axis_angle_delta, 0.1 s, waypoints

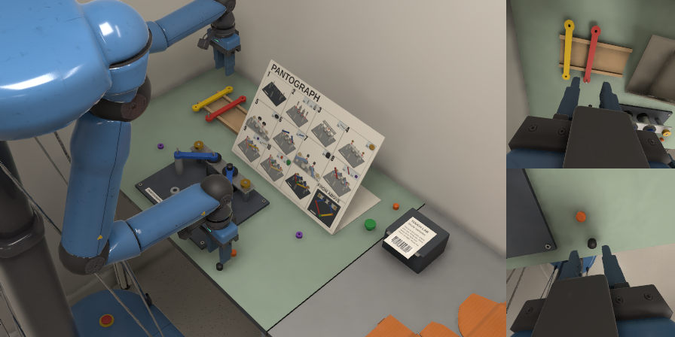R 267 -230 843, 0 0 -100, -1 -100 0, 36. L 667 210 958, 0 0 -100, 0 -100 0, 34. Base. Camera -341 -1011 2146, 47 51 -72, 74 -67 0

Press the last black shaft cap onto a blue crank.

right position: -0.2 -0.2 -0.2; rotation: -0.42 -0.21 0.88 0.7
left position: 0.0 0.0 -0.1
base: -0.1 0.0 0.0
